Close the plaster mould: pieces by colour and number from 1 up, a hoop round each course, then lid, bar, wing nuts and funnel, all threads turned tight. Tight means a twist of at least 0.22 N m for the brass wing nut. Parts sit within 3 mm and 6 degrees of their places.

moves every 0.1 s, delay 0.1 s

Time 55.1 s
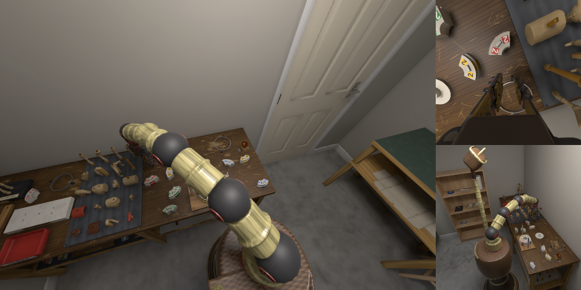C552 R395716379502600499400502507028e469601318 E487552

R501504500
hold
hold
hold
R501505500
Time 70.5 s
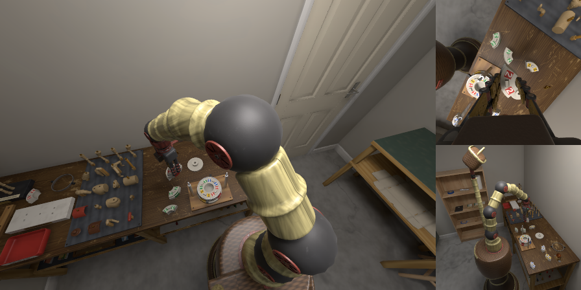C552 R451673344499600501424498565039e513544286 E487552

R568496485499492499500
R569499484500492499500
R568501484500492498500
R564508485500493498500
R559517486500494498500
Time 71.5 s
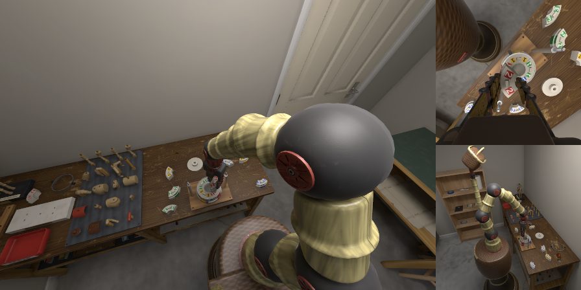C552 R499690333499600500413499549039e534539275 E487552

R502517499
R502506499
hold
hold
hold
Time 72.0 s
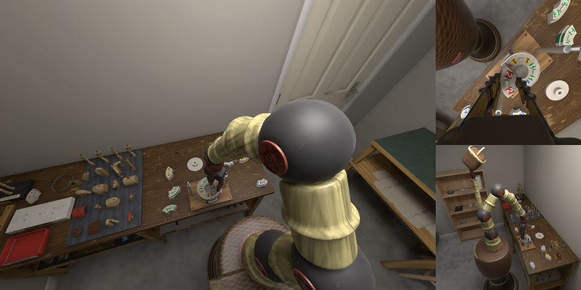C552 R500696333499600500413500549039e531542280 E487552

hold
hold
hold
R501504499
R500512499500501500500
R499520500
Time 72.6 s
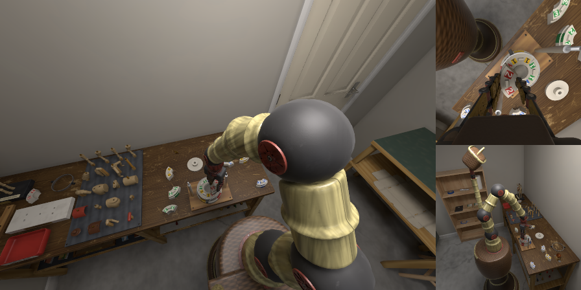C552 R500697333499600500413500549039e531542281 E487552

R499523501500501500500
R499520500
R500515499
R501510499
R501507499
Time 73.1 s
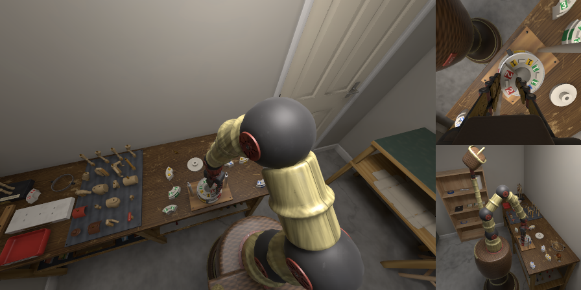C552 R499708333500600500413500550039e526547289 E487552

R501504499
hold
hold
R501500499500500500510
R502499499500500500511
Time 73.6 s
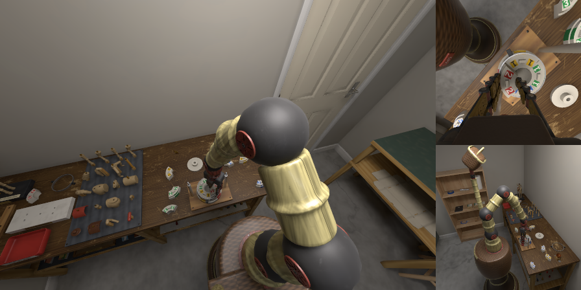C552 R498709334500600500413500550039e524548291 E487552

hold
hold
hold
hold
hold
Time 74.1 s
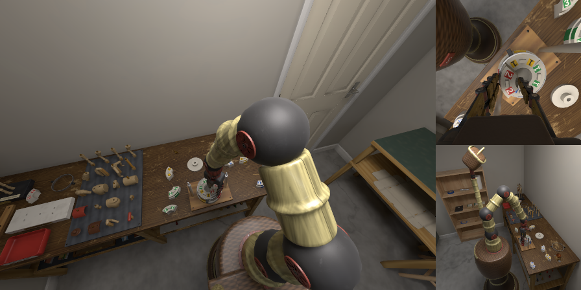C552 R499709333500600500413500550048e525548290 E487552

R501498499
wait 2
R501492499
R501483499500501500512
R499467500500502500500
R495455502500505500500
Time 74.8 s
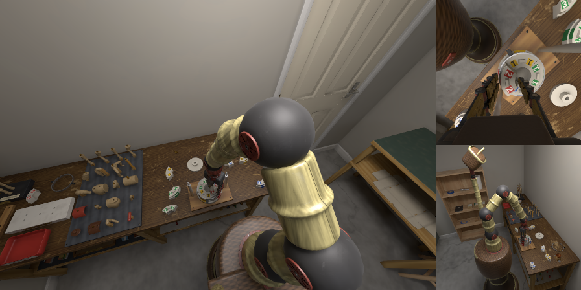C552 R499708333500600500413500550050e526546288 E487552

R484445508500515500500
R473444513500526500500
R459452520499538500500
R450466524499546500500
R445482526499551500500
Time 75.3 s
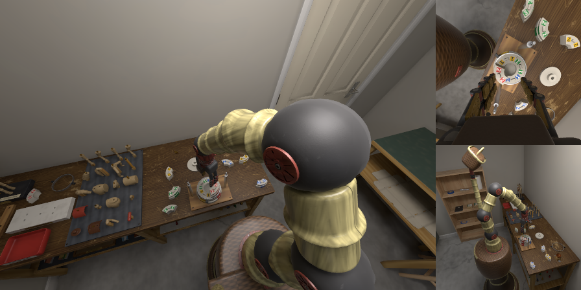C552 R491685337500600501429500570062e530539278 E487552

R444492526500553501500
R445499525500553501500
R445503525500552501500
R445513525500552501500
R445524525501552501500
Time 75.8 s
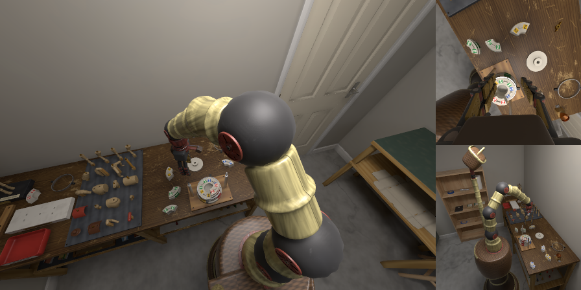C552 R461679351501600499518500598062e516545289 E487552

R447536524501549501500
R451543523501546501500
R455549521501543501500
R459551519501540502500
R467548514501532502500
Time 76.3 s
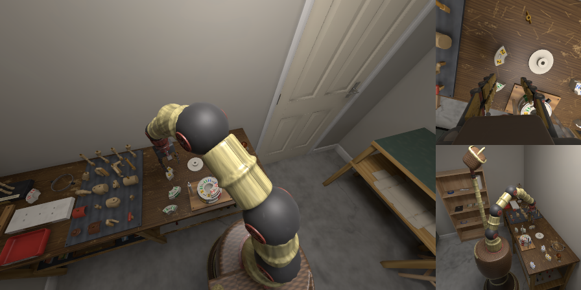C552 R438694362502600499581499559062e495562305 E487552

R476541511501524502500
R487528506501513501500
R496517502501505501500
R501506499
R502501499
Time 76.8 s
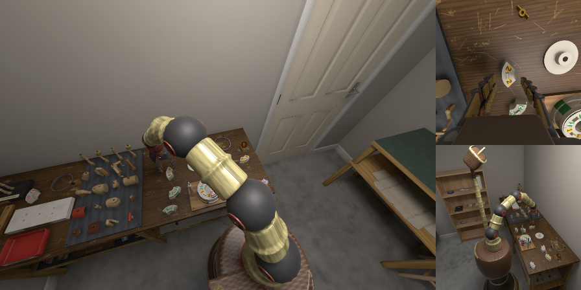C552 R425715368501600499598499520062e484578313 E487552

R501499500500500501500
hold
hold
R501504500
R501510500
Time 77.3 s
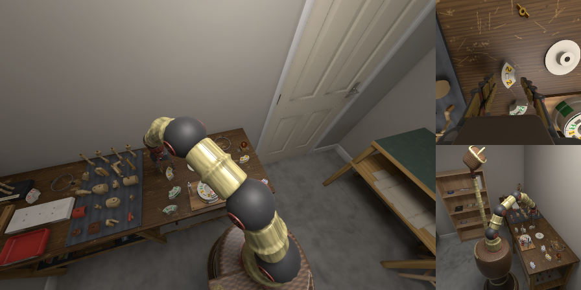C552 R425717368500600499598500519062e484578313 E487552

R501519500
R501522500500499501469
R502521499
R501514499501500501465
R501506499
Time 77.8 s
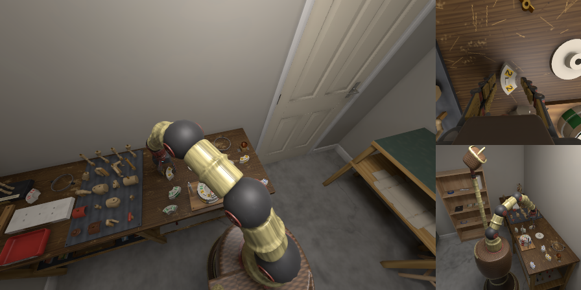C552 R425726368500600499598500520062e482584316 E487552

hold
hold
hold
hold
hold
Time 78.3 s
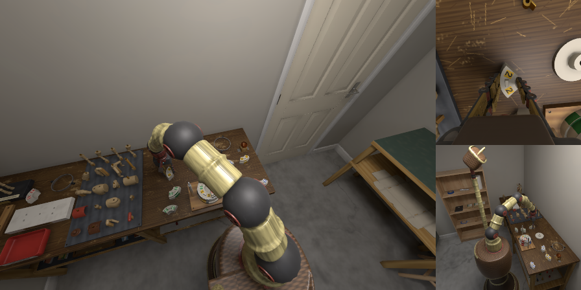C552 R425728368500600500598500520039e481585316 E487552

hold
R501497500
R501491500
R503482499
R510466499500497500500
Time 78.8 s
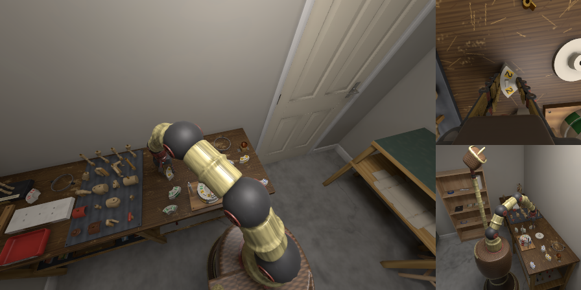C552 R425727368500600500598500520039e481584316 E487552

R520454498500495500500
R532444498500491500500
R542443496499488499500
R548444493499485499500
R551447489500484499500
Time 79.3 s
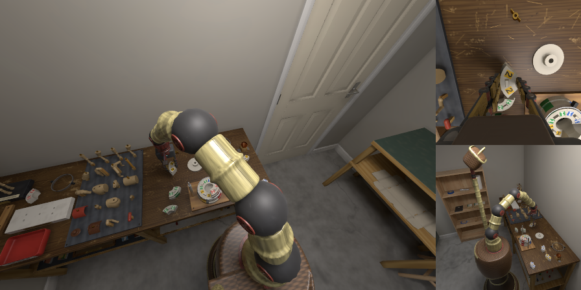C552 R436706368499600500595501531039e493568310 E487552

R553453483500482499500
R555460477500481499500
R554473469499480499500
R552484463499479499500
R548493457499478499500
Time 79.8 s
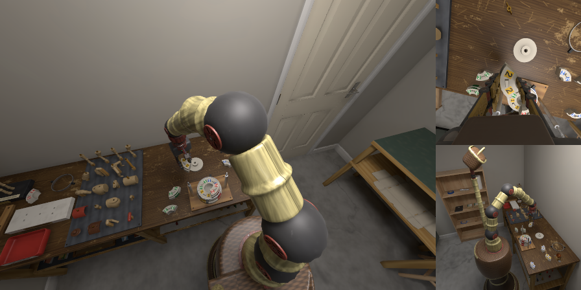C552 R461685359498600500581501558039e513548295 E487552

R544497452500479499500
R538499449500480499500
R532500450499482499500
R523506460499486499500
R514513472499491499500
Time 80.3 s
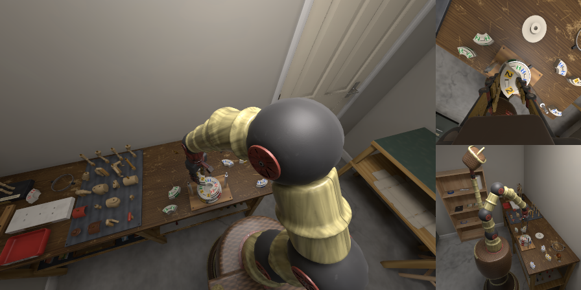C552 R479684338499600500559500581039e528540278 E487552

R507523486499495499500
R503528495
R501525499
R501515499
R502505498
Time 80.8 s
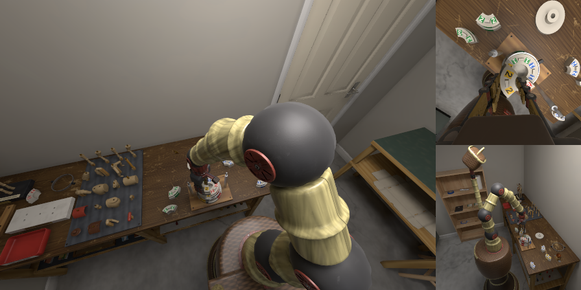C552 R484695329500600499549501587039e525543280 E487552

hold
hold
hold
hold
hold
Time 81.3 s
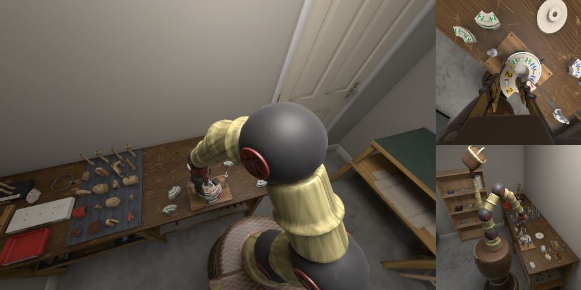C552 R484697329500600499549501587039e524543281 E487552

hold
hold
R502504500
R503510501
R503518502
R503521502501500500500
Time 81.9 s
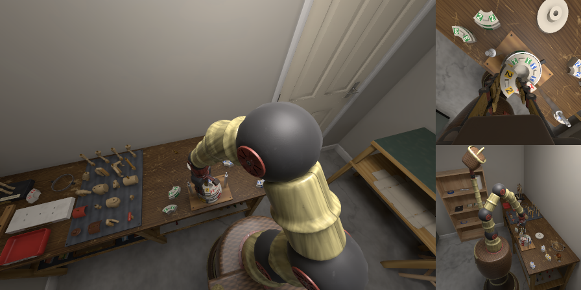C552 R485699329500600499549501587039e523544283 E487552

R503521501
R502516500
R501511500
R501507500
R502504499
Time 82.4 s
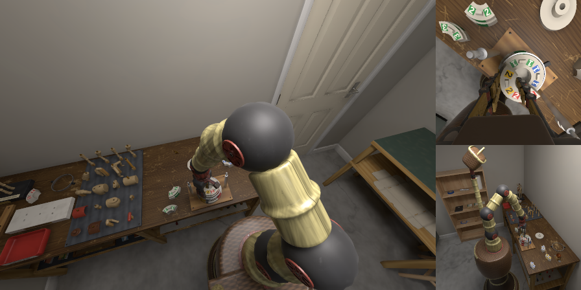C552 R485709330500600500549500587039e519549289 E487552

hold
hold
R501501499500500501510
R501499499
hold
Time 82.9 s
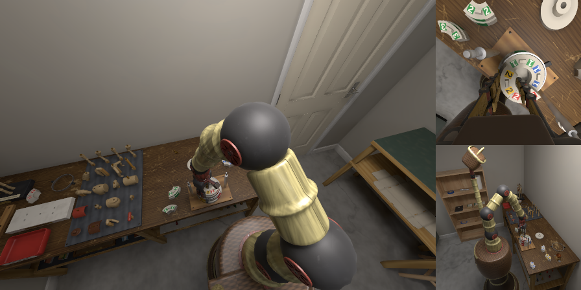C552 R485709330500600500549500587039e518549290 E487552

hold
hold
hold
hold
R502498499
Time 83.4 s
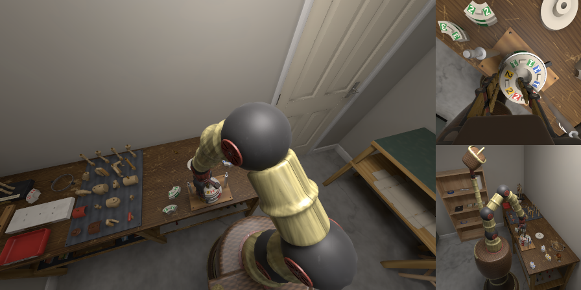C552 R485709330500600500549500587049e519549289 E487552

hold
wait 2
R501492499
R501482499500500500512
R501466499
R500453499500498500500
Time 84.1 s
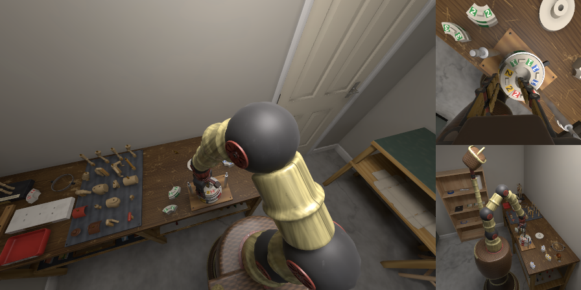C552 R486705330500600500549500587049e520548287 E487552

R493444500500492500500
R482443502500484500500
R466453505500472499500
R452467508500461499500
R443484509499452499500
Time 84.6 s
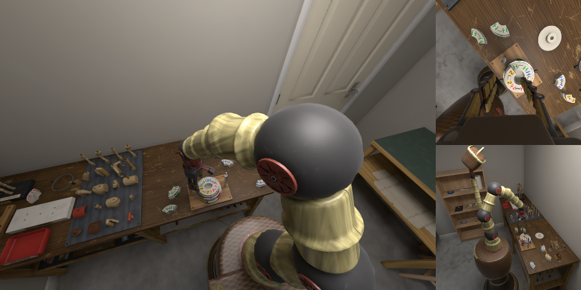C552 R475681332500600501523499597061e527539276 E487552

R439493509499448500500
R439498508500447501500
R441500507500449502500
R451507505500457501500
R462516505500467501500
